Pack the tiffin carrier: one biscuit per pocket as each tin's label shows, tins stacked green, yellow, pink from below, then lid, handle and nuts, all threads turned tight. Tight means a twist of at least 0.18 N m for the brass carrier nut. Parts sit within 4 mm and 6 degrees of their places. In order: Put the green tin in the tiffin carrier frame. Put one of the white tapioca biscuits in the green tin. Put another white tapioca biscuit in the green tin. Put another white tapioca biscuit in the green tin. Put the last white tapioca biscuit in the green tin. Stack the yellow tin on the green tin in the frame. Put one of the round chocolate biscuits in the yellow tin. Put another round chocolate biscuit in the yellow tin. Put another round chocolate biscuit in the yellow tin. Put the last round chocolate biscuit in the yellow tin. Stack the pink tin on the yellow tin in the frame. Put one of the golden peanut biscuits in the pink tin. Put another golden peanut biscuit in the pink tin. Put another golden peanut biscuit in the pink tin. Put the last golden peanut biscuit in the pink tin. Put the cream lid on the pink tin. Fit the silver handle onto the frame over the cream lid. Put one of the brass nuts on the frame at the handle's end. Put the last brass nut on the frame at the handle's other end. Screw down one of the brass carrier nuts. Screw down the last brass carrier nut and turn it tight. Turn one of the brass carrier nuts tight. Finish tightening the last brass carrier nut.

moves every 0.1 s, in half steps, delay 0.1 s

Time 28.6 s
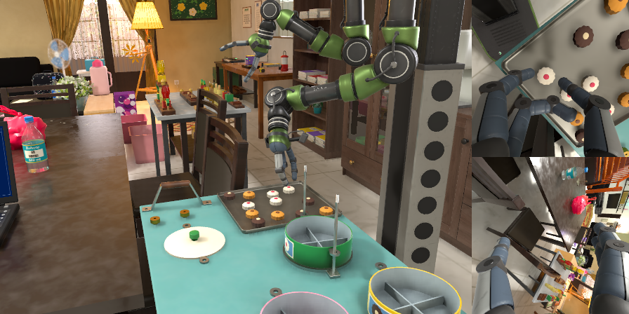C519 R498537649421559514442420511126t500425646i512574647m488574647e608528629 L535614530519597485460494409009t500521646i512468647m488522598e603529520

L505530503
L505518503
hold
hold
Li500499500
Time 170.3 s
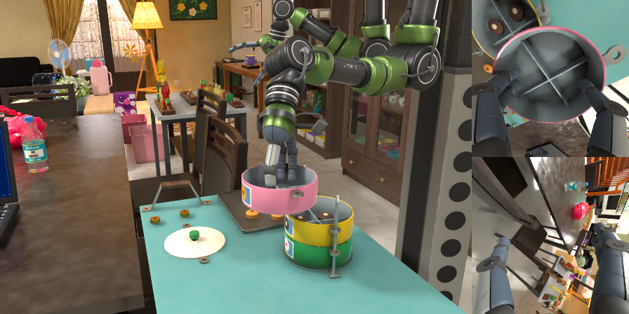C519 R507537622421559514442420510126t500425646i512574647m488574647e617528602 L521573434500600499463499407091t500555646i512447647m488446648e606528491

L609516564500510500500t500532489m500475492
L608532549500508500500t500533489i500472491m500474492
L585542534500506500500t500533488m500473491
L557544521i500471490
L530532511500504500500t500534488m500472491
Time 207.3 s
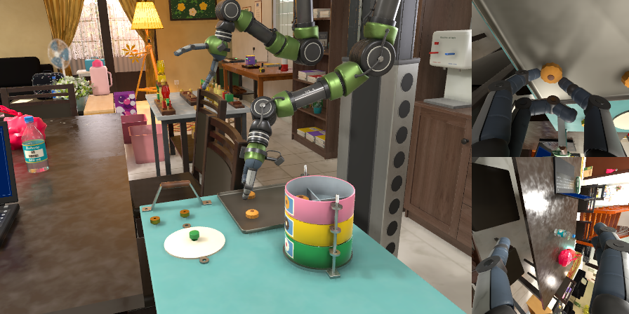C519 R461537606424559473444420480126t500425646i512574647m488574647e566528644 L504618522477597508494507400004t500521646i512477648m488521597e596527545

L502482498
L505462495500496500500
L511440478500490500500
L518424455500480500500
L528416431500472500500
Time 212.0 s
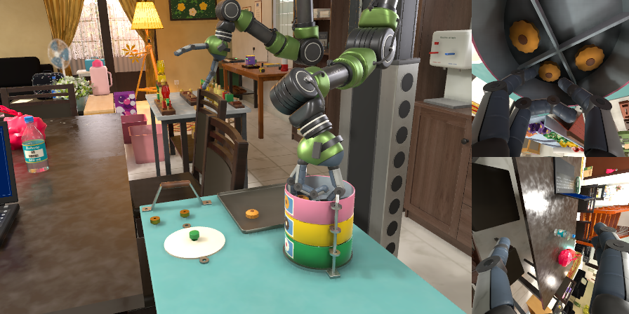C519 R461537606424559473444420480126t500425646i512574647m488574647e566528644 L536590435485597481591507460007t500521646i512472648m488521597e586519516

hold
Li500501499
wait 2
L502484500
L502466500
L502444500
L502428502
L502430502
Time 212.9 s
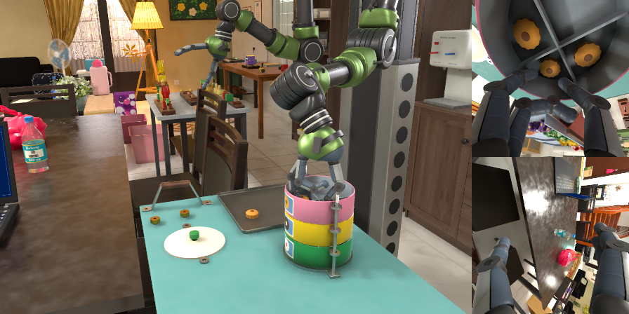C519 R461537606424559473444420480126t500425646i512574647m488574647e566528644 L536586435485597481591507460007t500521646i512473647m488521597e586519516

L502440502
L502462502
hold
hold
hold
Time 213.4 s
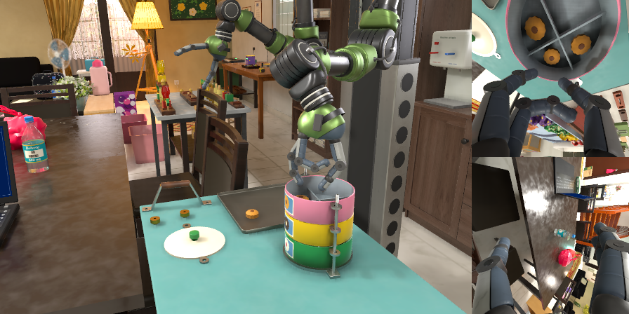C519 R461537606424559473444420480126t500425646i512574647m488574647e566528644 L536576435485597481592507460007t500521646i512473647m488521597e587519517

hold
Li500509500m500499509
Li500520495m500494513
Li500522493m500491516
Li500521491m500489515
Li500520489m500487514
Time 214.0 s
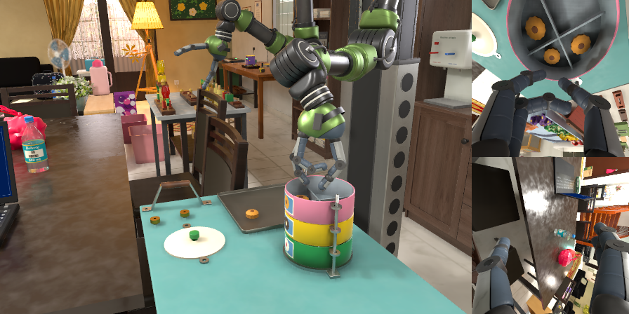C519 R461537606424559473444420480126t500425646i512574647m488574647e566528644 L536576435485597481591507460000t500521646i512492642m488515612e587519517

Li500519488m500486514
Li500517487m500485513
Li500514487m500483512
Li500509488m500482510
Li500506490m500482509
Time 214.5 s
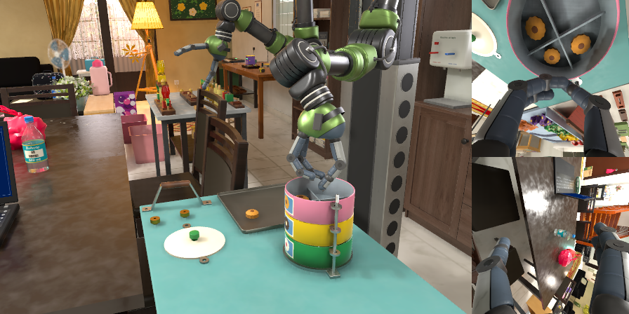C519 R461537606424559473444420480126t500425646i512574647m488574647e566528644 L536576435485597481591507460000t500521646i512518624m488493632e587519517

Li500504491m500486507
Li500503491m500489506
Li500502492m500492505
Li500501492m500492505
L500496502i500501492m500493504
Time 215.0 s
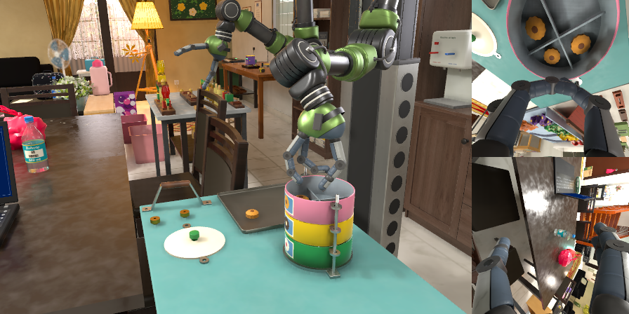C519 R461537606424559473444420480126t500425646i512574647m488574647e566528644 L536576435485597481591507460006t500521646i512522611m488474643e587519517

L488490508500506498500i500500492m500495502
L474482517503514497500i500500492m500497501
L454476529505524495500i500499493
L439476542510534494500
L433480552512540494500
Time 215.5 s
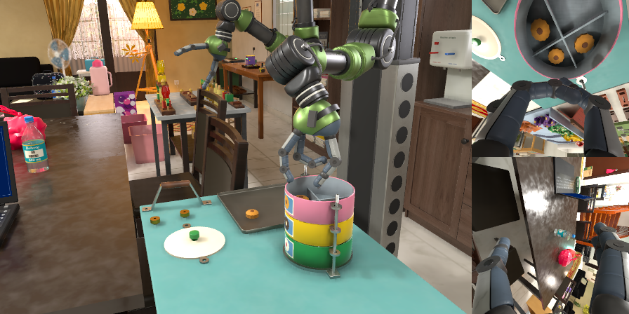C519 R461537606424559473444420480126t500425646i512574647m488574647e566528644 L532574438485598484588506453009t500521646i512522599m488468646e584518517

L433490561512546492500i500500499
L442502567512548491500
L448512568510548490500
L456520568510548490500
L464528568510548490500
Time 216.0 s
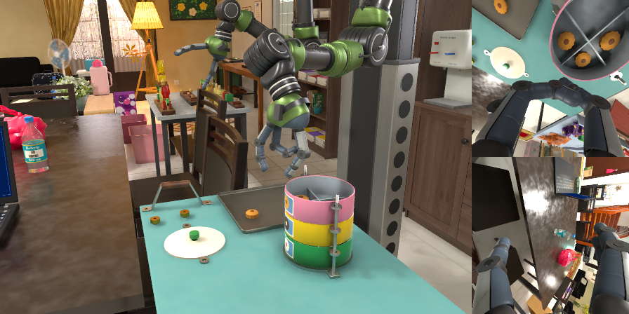C519 R461537606424559473444420480126t500425646i512574647m488574647e566528644 L520574449488599496571506430009t500521646i512522598m488468647e580518520

L468534567511548488500
L475538566509548488500
L477540565507548487500
L481544563507548487500
L484546562505548487500
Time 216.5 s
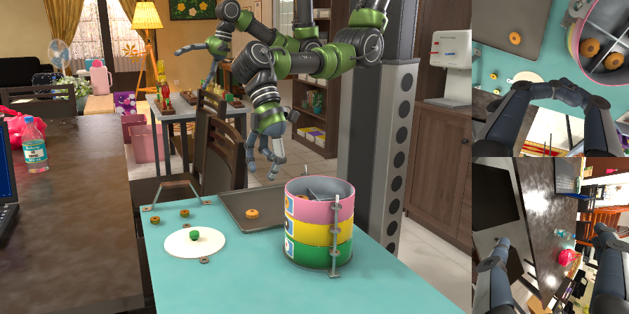C519 R461537606424559473444420480126t500425646i512574647m488574647e566528644 L514581462496600505546506411009t500521646i512522598m488468647e579519524

L486548562505548487500
L486550562505548487500
L486552562503548486500
L486554562503550486500
L488556563501550486500
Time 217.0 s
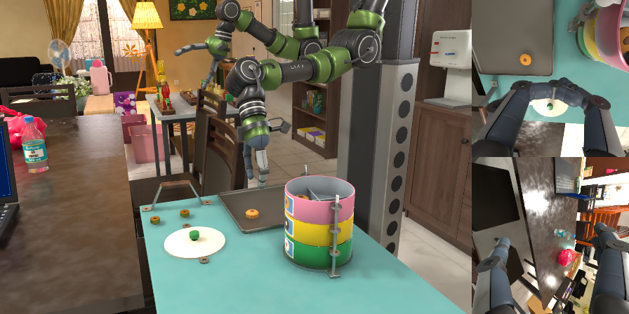C519 R461537606424559473444420480126t500425646i512574647m488574647e566528644 L511589472506600507520506402009t500521646i512522598m488468647e579519527

L487558565499548485500
L487562567499548485500
L487566565499546485500
L486568560499544487500
L491564549498538489500
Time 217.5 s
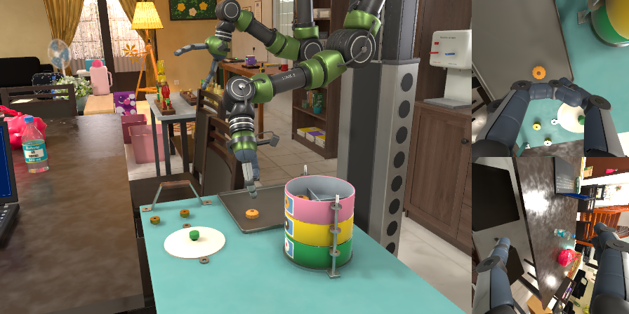C519 R461537606424559473444420480126t500425646i512574647m488574647e566528644 L508602486520598503485506401009t500521646i512522598m488468647e575519532

L494554536497528493500
L497534520499518496500
L500518508
hold
hold
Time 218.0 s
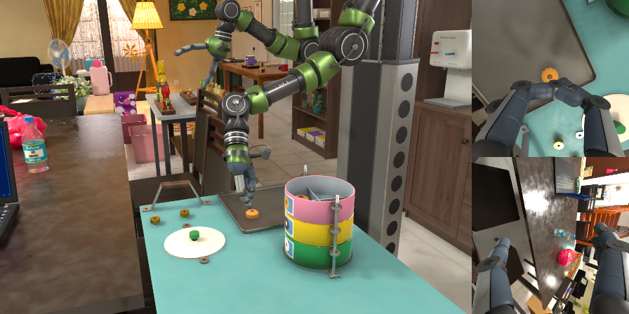C519 R461537606424559473444420480126t500425646i512574647m488574647e566528644 L507610491524597499470506405009t500521646i512522598m488467647e572518533

hold
hold
L509508496
L516520493
L518532492
L516536493
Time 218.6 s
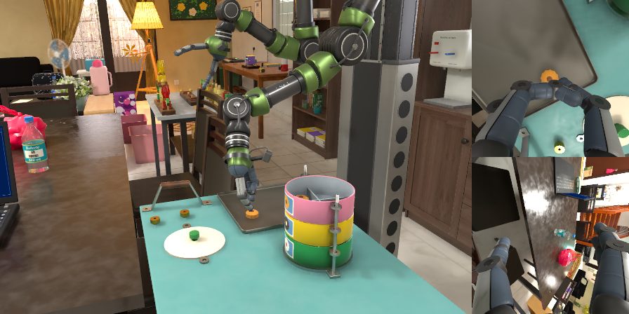C519 R461537606424559473444420480126t500425646i512574647m488574647e566528644 L508613490524597499470506405009t500521646i512522598m488467647e572517533

L511532498
L507524504
L505516507
hold
L502502502
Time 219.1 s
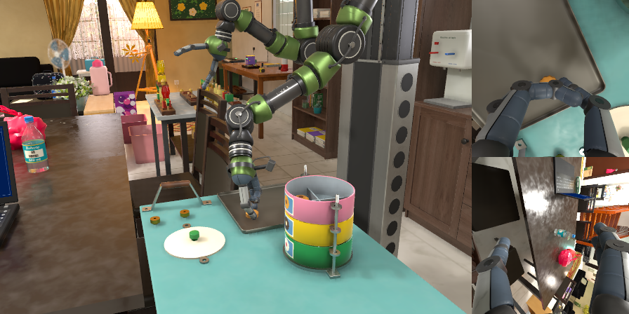C519 R461537606424559473444420480126t500425646i512574647m488574647e566528644 L509618490524597499470506405009t500521646i512522598m488467647e570516532

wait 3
Lm500504501
hold
Lm500505501
Lm500506500
Lm500506500
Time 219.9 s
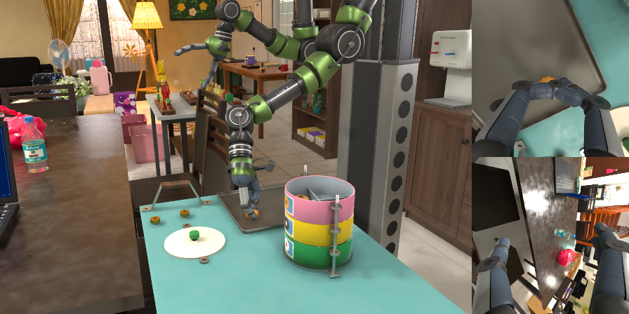C519 R461537606424559473444420480126t500425646i512574647m488574647e566528644 L509618490524597499470506405007t500521646i512522598m488472648e570516532

Lm500506500
Lm500506500
Lt500498499m500507499
hold
Lt500496498m500505499
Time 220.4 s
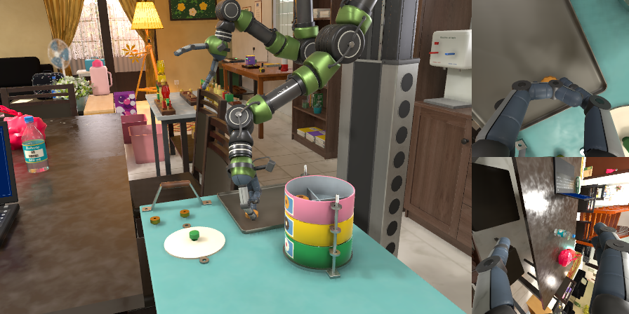C519 R461537606424559473444420480126t500425646i512574647m488574647e566528644 L509618490524597499470506405005t500522646i512522598m488477648e570516532

Lt500495498
Lt500495498
hold
hold
L502480500500498500500
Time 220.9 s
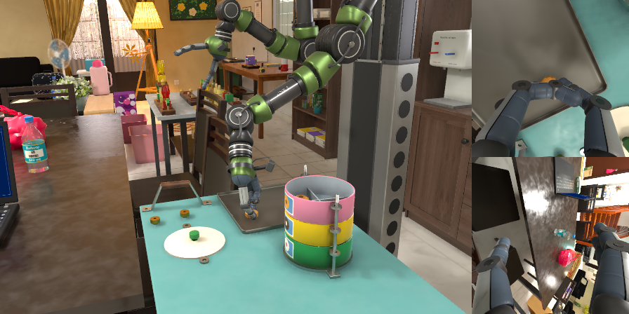C519 R461537606424559473444420480126t500425646i512574647m488574647e566528644 L509618490524597499470506405004t500520645i512522598m488477648e570516532

L504458499500494500500
L515424489500484500500
L527400480500472500500
L538386470500462500500
L545382465500454500500
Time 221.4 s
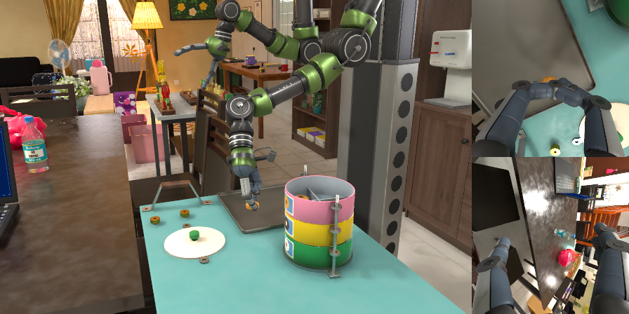C519 R461537606424559472444420480126t500425646i512574647m488574647e566528644 L511607489524597501479506403004t500520645i512522598m488476648e578520533

L548386462500450500500
L550390460500450500500
L551396458500448498500
L553402457500450498500
L556406453500448498500
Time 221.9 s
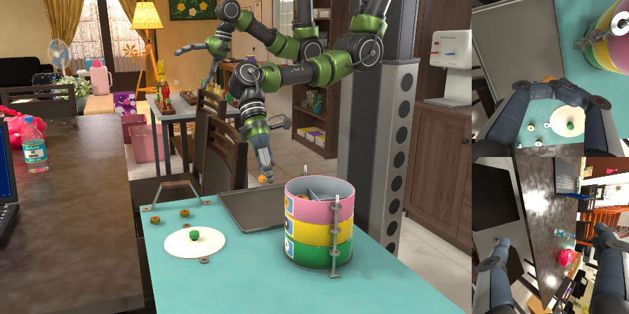C519 R461537606424559473444420480126t500425646i512574647m488574647e566528644 L520586481522597508511506401004t500520645i512522598m488476648e583522532

L561412448500448498500
L568422444500448498500
L574434437500450500500
L584456431500450500500
L589480424500450500500
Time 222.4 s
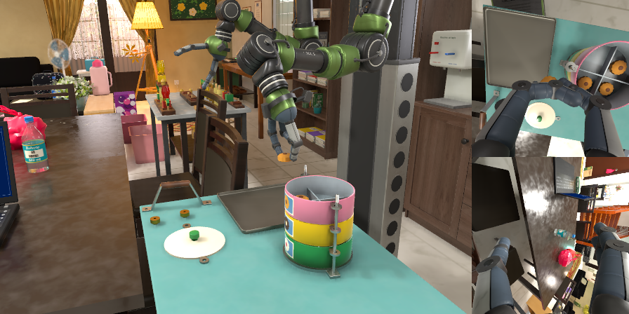C519 R461537606424559472444420480126t500425646i512574647m488574647e566528644 L532571471518597515543506410004t500520645i512522598m488476648e586522527

L594508423500450498500
L589530426500454498500
L571544442500464498500
L548546462498474500500
L527534482498484500500
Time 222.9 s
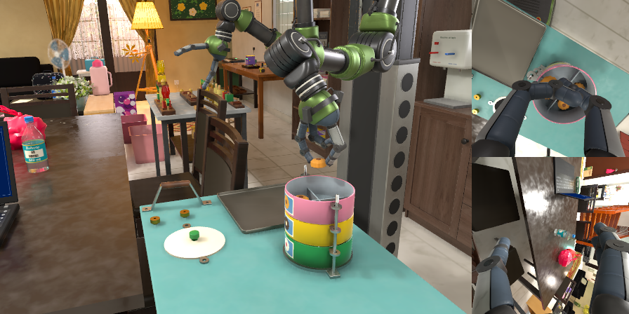C519 R461537606424559473444420480126t500425646i512574647m488574647e566528644 L548574458513597521568507427004t500520645i512522598m488476648e589521520

L512518492
hold
hold
hold
hold
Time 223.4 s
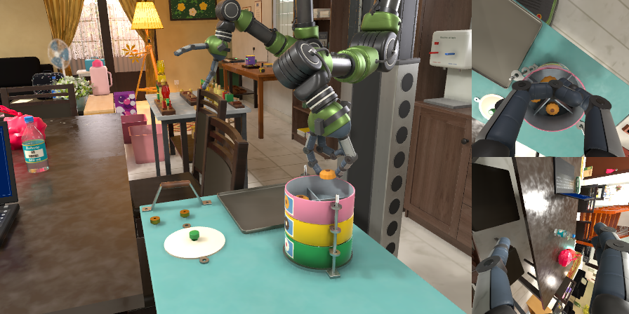C519 R461537606424559473444420480126t500425646i512574647m488574647e566528644 L550577456512597521572506430004t500520645i512522598m488476648e589521520

L502514502
L502528502
L502548502500502500500
L502560502
L502560502
L502550502
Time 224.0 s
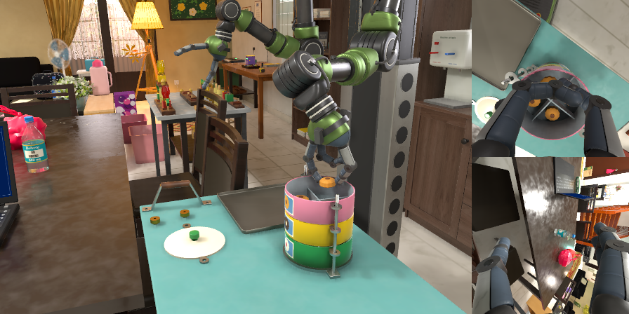C519 R461537606424559473444420480126t500425646i512574647m488574647e566528644 L550585456512597521571506430004t500520645i512522598m488476648e589521520

L502532502
hold
hold
hold
hold
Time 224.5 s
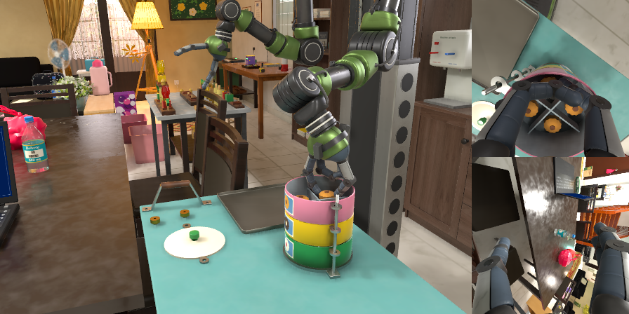C519 R461537606424559473444420480126t500425646i512574647m488574647e566528644 L550590456512597521571506430004t500520645i512522598m488476648e589521519

Lt500501501m500498500
Lt500501502m500496500
L502498500t500500502m500495500
Lm500497500
Lt500499500m500500499
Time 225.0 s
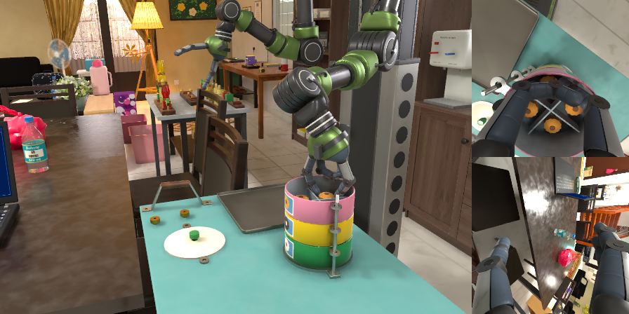C519 R461537606424559473444420480126t500425646i512574647m488574647e566528644 L550590456512597521571506430006t500521646i512522598m488473647e589521519

Lt500500499
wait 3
L502484502
L502468502
L502448502
L502436502
L502436500
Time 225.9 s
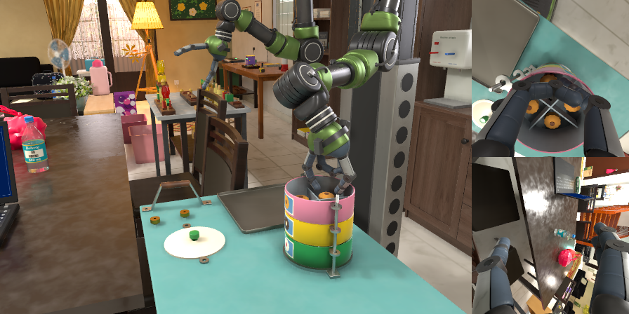C519 R461537606424559473444420480126t500425646i512574647m488574647e566528644 L550585456512597521571506430006t500521646i512522598m488473647e589521520

L502446500
L502464500m500499499
hold
L502490502
hold
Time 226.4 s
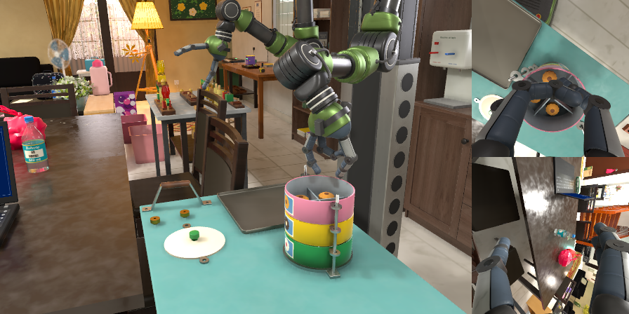C519 R461537606424559473444420480126t500425646i512574647m488574647e566528644 L550577456512597521571506430006t500521646i512522598m488472646e589521520

hold
hold
L502486500
L502472500
L502454500
L500444500
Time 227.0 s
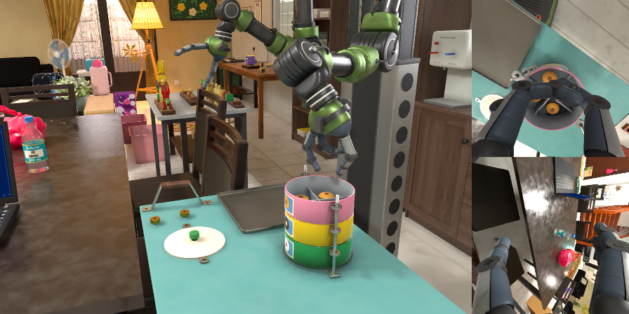C519 R461537606424559473444420480126t500425646i512574647m488574647e566528644 L550575456512597521571506430007t500521646i512522598m488472646e589521520

L502444502
L502452502
L502468502
hold
hold
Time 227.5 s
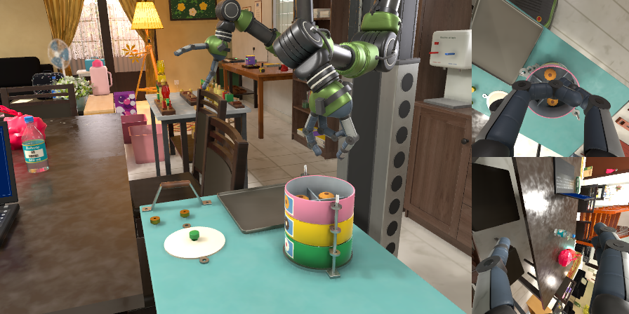C519 R461537606424559473444420480126t500425646i512574647m488574647e566528644 L550566456512597520571506430007t500521646i512522598m488472646e589521520

hold
hold
B500500499
B499491490
B498476476
B496462462
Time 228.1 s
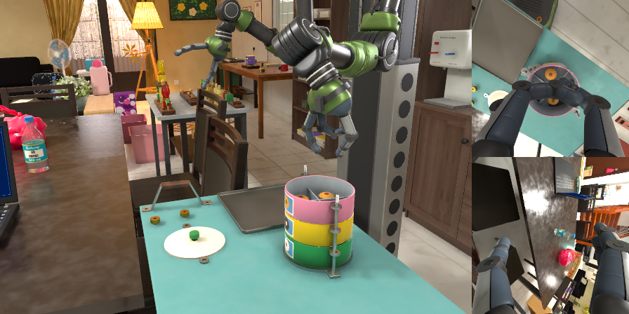C519 R461537607424559473444420480126t500425646i512574647m488574647e566528646 L548566456512597521570506429007t500521646i512522598m488472646e588521521

B495458458
B496462463
B498476477
B502489488
B511490489
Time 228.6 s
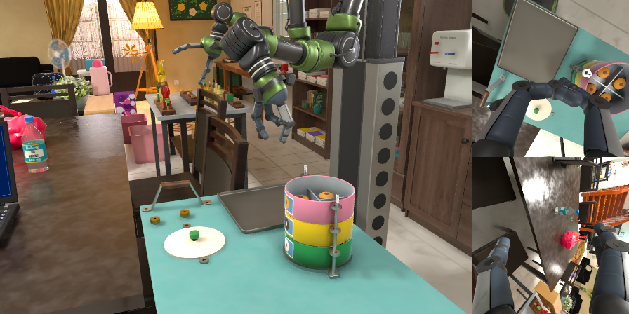C519 R453539647422560482442420489126t500425646i512574647m488574647e564528667 L521564485516597517561504421007t500521646i512522598m488472646e569521540

B524481480
B534470470
B538463464
B536462466
B529469472
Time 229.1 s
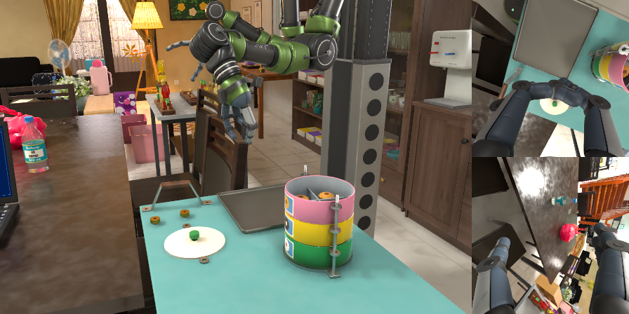C519 R439537661420559491441420492126t500425646i512574647m488574647e548528677 L491566494516597518553506416007t500521646i512522598m488472646e541521551

B517482483
hold
hold
hold
hold
